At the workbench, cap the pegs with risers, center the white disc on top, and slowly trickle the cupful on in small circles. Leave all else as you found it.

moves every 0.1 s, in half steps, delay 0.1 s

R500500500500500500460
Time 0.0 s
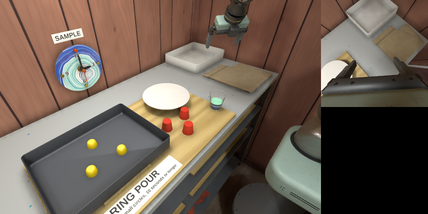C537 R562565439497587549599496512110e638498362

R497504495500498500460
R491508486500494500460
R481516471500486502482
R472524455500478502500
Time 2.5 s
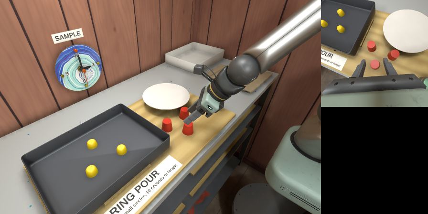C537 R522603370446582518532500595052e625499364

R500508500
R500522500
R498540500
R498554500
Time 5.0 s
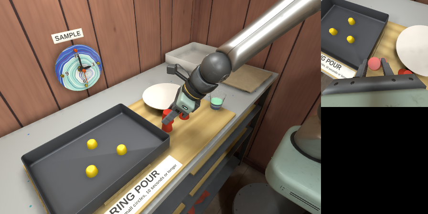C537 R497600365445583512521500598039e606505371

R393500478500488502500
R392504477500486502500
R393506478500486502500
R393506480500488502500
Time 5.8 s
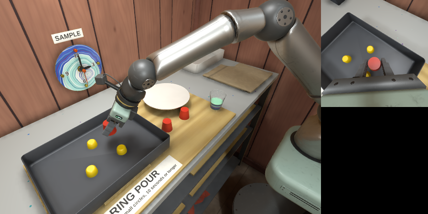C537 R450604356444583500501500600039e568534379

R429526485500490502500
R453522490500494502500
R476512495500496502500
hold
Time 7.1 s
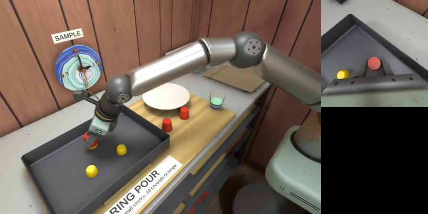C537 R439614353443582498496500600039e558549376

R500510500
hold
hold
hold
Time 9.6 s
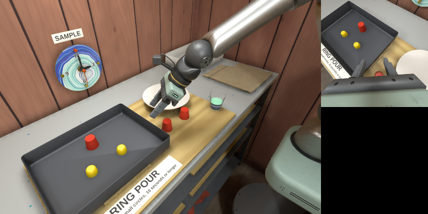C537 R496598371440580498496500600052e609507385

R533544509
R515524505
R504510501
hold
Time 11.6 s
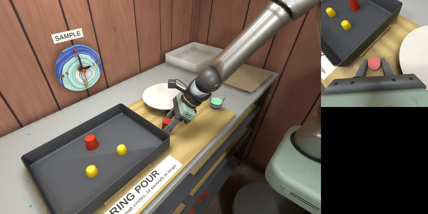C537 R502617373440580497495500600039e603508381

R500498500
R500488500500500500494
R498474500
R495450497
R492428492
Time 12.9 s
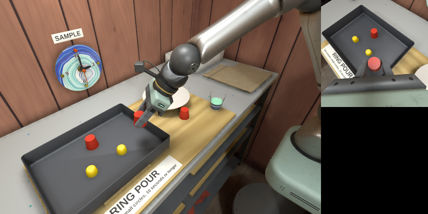C537 R477595352441580493489500599039e591515384

R427532440500496502500
R427532440500496502500
R427532440498496500500
R427532440498496500500
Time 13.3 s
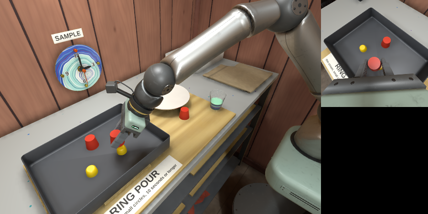C537 R462602340441580492486500599039e578524379

R433530445500496502500
R440528450500496502500
R457520464
R473510479500498502500
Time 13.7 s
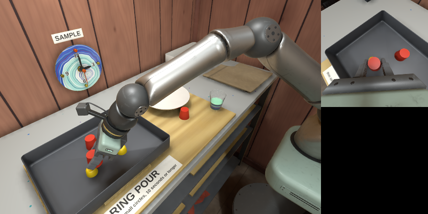C537 R448608329441580490483500599039e564538372

R488502490
hold
hold
R500508500
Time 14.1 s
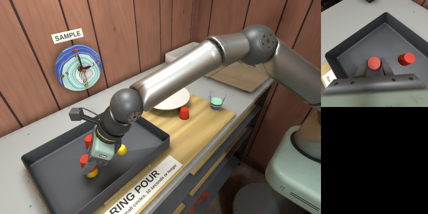C537 R446609327441580490483500598039e561542369

R500516500
R500524500
R500526500
R500524500
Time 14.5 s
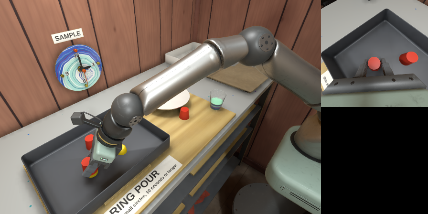C537 R446613327441580490483500598039e560543369

R500518500
R502510500
hold
hold
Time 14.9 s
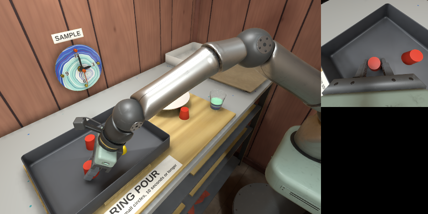C537 R446616327441580490483500598039e560544369

hold
R498502500500500500513
hold
hold
hold
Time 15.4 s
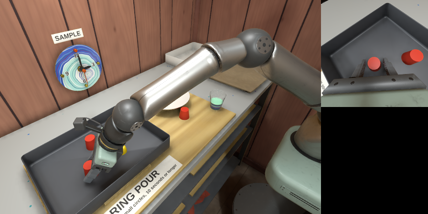C537 R446616327441580490483500598052e560544369

R500492500
R500478500
R502462502
R505450503500502498500
R518450515500506498500
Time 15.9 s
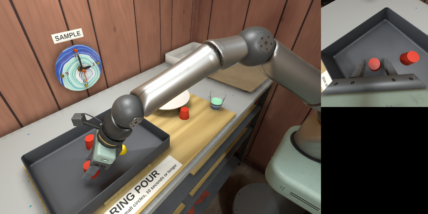C537 R446610327441580490483500599052e561542370

R537464531500512500500
R559474544500516500500
R574480555500520500500
R582480564500524498500
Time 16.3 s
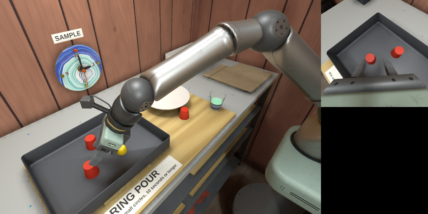C537 R454603333441580494491500600052e569532372

R584480565500526498500
R584480565502526498500
R586478563502526498500
R586480565500526498500
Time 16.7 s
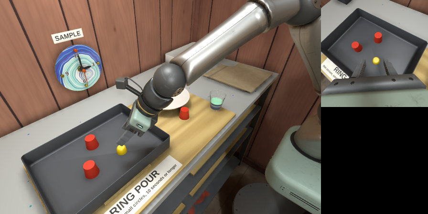C537 R475598349441580507512500599052e590514372

R586480565500524498500
R586480565500524498500
R586482563500526498500
R586490565502526498500
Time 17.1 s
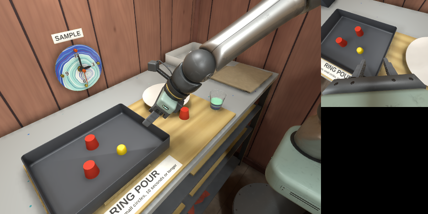C537 R494594363444581517530501595052e608504370

R586502565502528498500
R584518564500528498500
R579534562500530498500
R571548554500528498500
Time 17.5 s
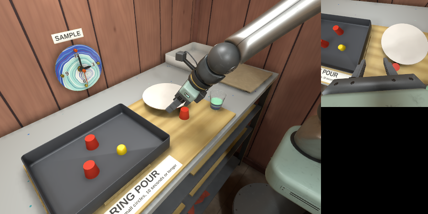C537 R513595378449581529550501587052e620501366

R558554542502524498500
R544546531502518498500
R527534519500512498500
R514520509
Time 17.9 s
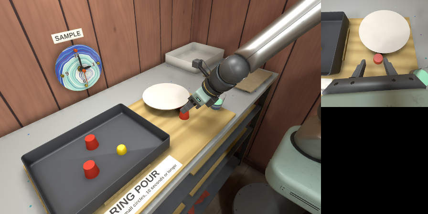C537 R524605386455581536563500578052e621500366

R505508503500502500500
hold
hold
R495510503
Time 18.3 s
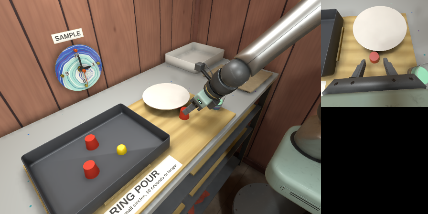C537 R525608387456582537565500576052e620501367

R488522509
R483532514
R481534516
R483530514
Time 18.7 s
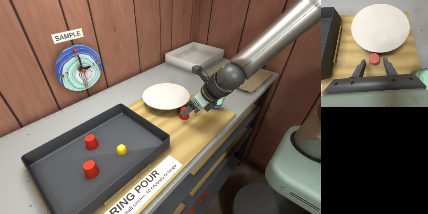C537 R523613389456582537565500576052e613503369

R488520511
R495512505
R497506503
hold
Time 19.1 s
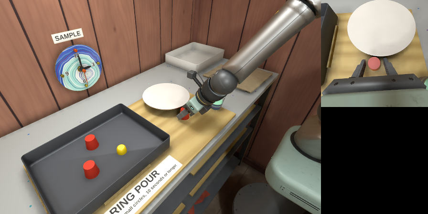C537 R520617391456582537565500576052e609504371

R500500500
R502500500500500500482
hold
R500500500
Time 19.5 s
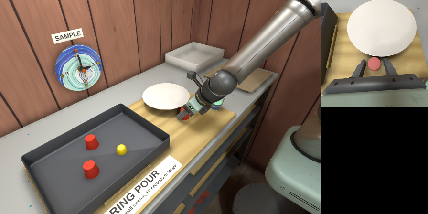C537 R520617391456582537565500576039e609504371

hold
hold
R503500497500500500494
R507500494
R508498492
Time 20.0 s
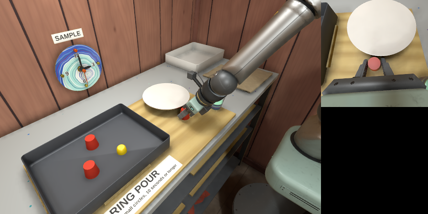C537 R521617391456582537565500576039e609504371

R507496492
R505486495
R502474498
R500454498
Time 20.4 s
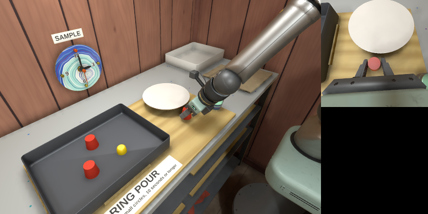C537 R522615390456582537565500576039e611503370

R495440497500498500500
R485448487500492500500
R466464475500488500500
R444476459500480500500
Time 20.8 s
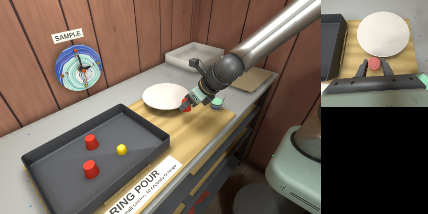C537 R518603386454582535561500579039e618501368

R427480448500474500500
R417486440500470500500
R414488437500468500500
R414490437500468500500
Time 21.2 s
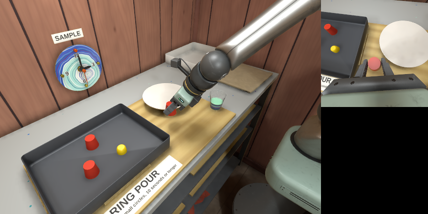C537 R503600376449582526545499589039e611503370

R413490437498470502500
R413496437498468502500
R414504435500466502500
R416516436500466500500
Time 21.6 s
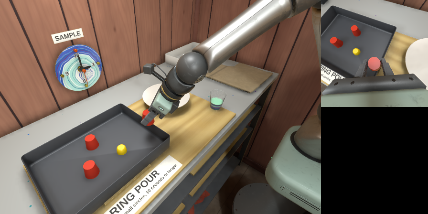C537 R484599362444582513522500598039e597510374

R421526440500466500500
R434536451498470502500
R448540460498476502500
R468532474500484502500
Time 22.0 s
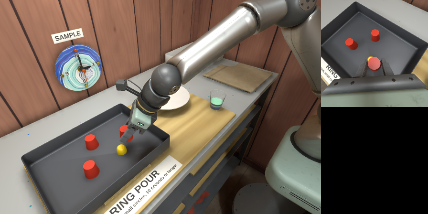C537 R468605349443582499498500600039e582521379

R482522483500490500500
R492510493500494500500
hold
hold
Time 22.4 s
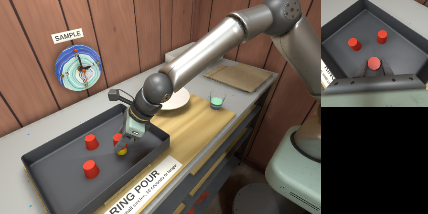C537 R464609346442582495491500600039e576526380

hold
R500508500
R502518500
R500524500
R500524500
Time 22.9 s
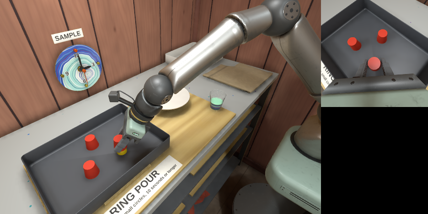C537 R464611346443582495491500600039e575527380

R500524500
R502520502
R500512502
hold
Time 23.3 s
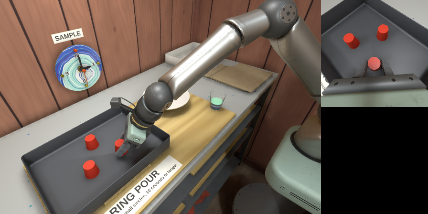C537 R465616347442582495491500600039e574528379

hold
R500500500500500500513
hold
hold
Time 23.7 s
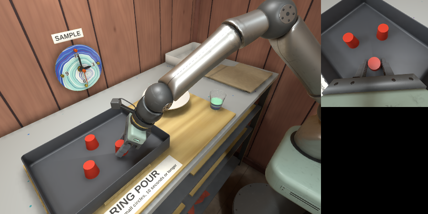C537 R465616347442582495491500600052e574528379

R500500500
R500494500500500500532
R500480500
R502462500
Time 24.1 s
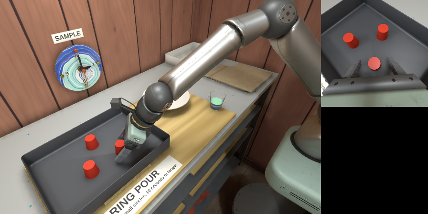C537 R465615347443582495491500600084e574528380

R504448501498502500500
R511446506491504506500
R525460513484508512500
R536470517477512515500
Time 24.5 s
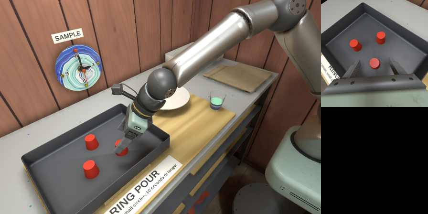C537 R468604348439578492495506600084e581522382

R541472520473514516500
R542470522471514517500
R542468522471514517500
R542466522471514519500
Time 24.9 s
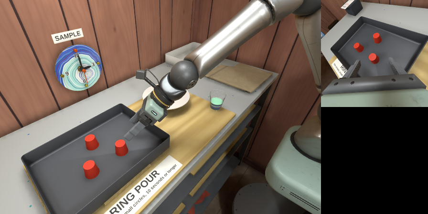C537 R477597352428567483503527596084e595512382

R542466522471514519500
R539466520473514518500
R540464524473516516500
R542462522473518516500
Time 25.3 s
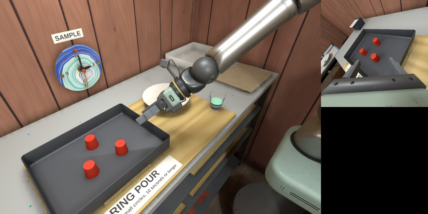C537 R485590357418554480508545589084e605507378

R540464524473520518500
R540464524475520518500
R541464528479522515500
R543464527481526514500
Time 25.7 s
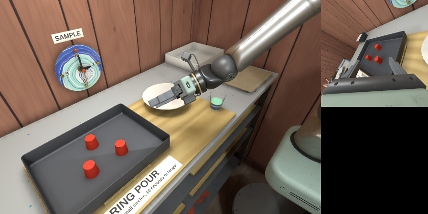C537 R495581363408537485514565575084e619501371

R541466526480528513500
R539468528482530512500
R539472526482530512500
R538478524484530510500
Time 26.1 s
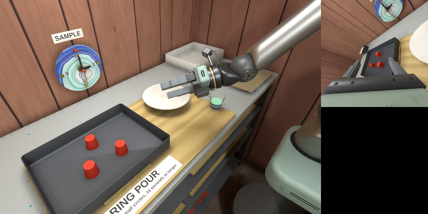C537 R503575368404528499521575562084e627499365

R537486527484532510500
R534496523484532510500
R531504522484532510500
R529510522484532512500
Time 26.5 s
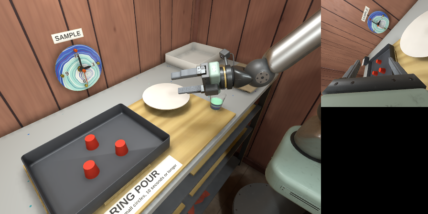C537 R512572374405521521529585544084e634498360

R527518523484532512500
R527526521484530510500
R527532519482530510500
R524536517482532512500
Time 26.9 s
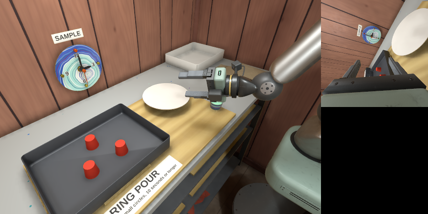C537 R518578379410517541529592525084e629499362

R522544516484532510500
R520548518484532510500
R518548518484530512500
R513548520484530512500e421524530
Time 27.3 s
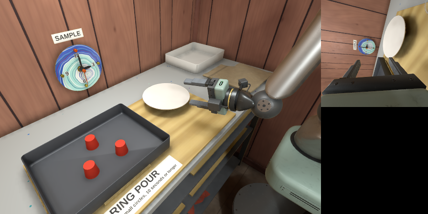C537 R523588382421516559525597506084e615502366

R505546523484532510500
R498544527484532510500
R492540528484528510500
R490532527488524509500
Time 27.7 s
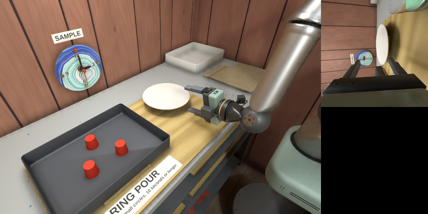C537 R523597388435519574517598489084e599508372

R492522518491516506500
R494512510495508503500
hold
R500500500500502500500
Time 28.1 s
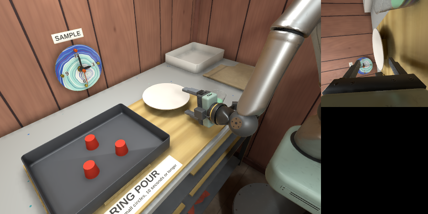C537 R522601391441521578513598483084e594511373

R500500500
hold
R497500505
R492502510
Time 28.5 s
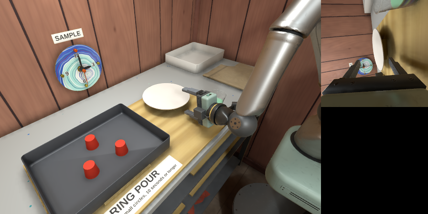C537 R521601391441521578513598484084e594511373

R484506522
R476508532
R476510532
R481506525
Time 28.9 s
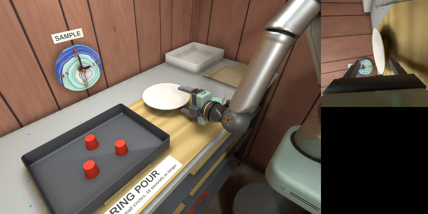C537 R518602397441521578513598484084e592512375

R489504515
R495502507
hold
hold
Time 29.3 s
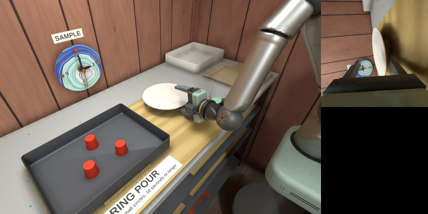C537 R515603399441521578513598484084e591514377

R500500498500500500460
R500500498500500500460
R500500500500500500460
R500500500500500500460
R500500500500500500460
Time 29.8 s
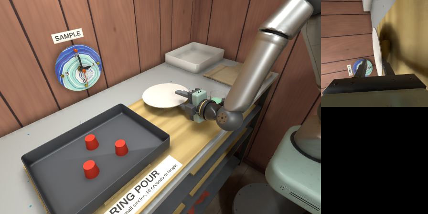C537 R515603399441521578513598484043e591514377

R500500500500500500485
hold
hold
R500492500
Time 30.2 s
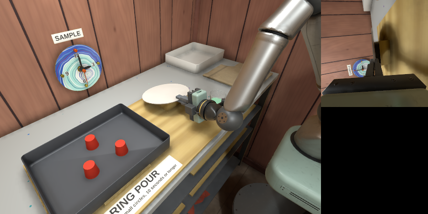C537 R515603399441521578513598484002e591514377

R500478500
R495464495500496502500
R484456485500488500500
R469458470502480500500
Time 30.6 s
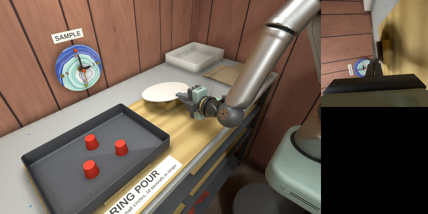C537 R514598398439522576514598483002e598510375

R455470453502472500500e520490498
R447484444502466498500e511496504
R447486444500464498500
R444488441500464498500
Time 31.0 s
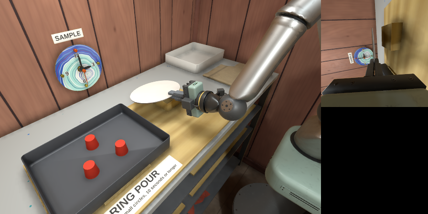C537 R504592388424523561519597487002e601508375

R446488440500464498500
R446490442500464498500
R448488442500464500500
R446490440500464500500
